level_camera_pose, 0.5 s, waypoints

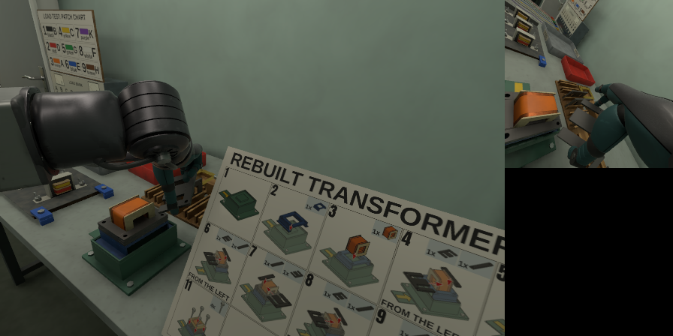R -126 254 427, 6 97 22, -19 -21 96, 93, tips 16 -3 121, 24 128 105, 3 103 123, -9 31 78, -18 32 70. Base. Camera 402, 3 42 91, 100 -8 0
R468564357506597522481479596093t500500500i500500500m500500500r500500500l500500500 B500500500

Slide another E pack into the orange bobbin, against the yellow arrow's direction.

R465566346488598515532490594087t498505500i500499500m501489501r500500499l500500501 B500499500
